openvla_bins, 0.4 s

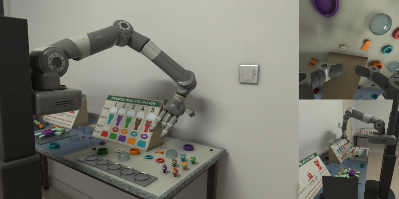R 83 161 1240, -36 91 23, -44 5 -90, 23, tips 0 -24 158, 30 125 157, 0 22 160, -30 125 157. Base. Camera 441, 1 -99 -15

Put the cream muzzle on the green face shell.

125 153 142 128 128 128 38 128 128 128 128 128 128 128 128 128 128 128 128 128 128 128
